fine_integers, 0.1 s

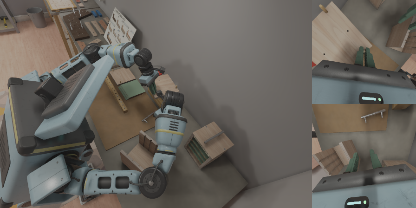R 545 -198 242, -2 18 -98, 98 18 1, 34. L 603 -36 266, 18 -38 -91, -90 -44 0, 6. Base. Camera 229 -512 944, 39 46 -79, 84 -53 11
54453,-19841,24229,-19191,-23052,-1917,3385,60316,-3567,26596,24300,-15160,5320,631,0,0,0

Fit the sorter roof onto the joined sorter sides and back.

54415,-19847,24224,-19208,-22962,-1914,3385,60273,-3567,26679,24323,-15200,5387,29,-4,-5,1
